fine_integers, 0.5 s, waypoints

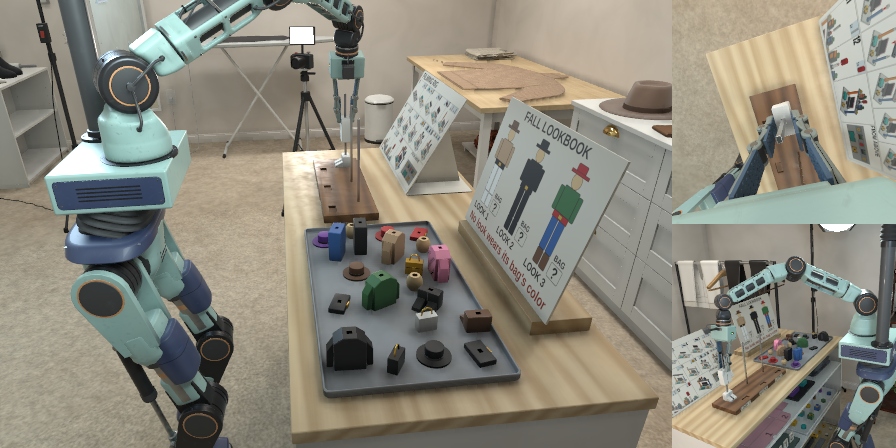R 512 468 185, -1 18 -98, 100 -1 -1, 27. Base. Camera 319 -1039 586, 9 89 -45, 99 -11 -2
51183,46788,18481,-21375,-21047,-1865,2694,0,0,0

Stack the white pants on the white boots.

51141,46896,13889,-21381,-21058,-1862,1825,4,-1,4
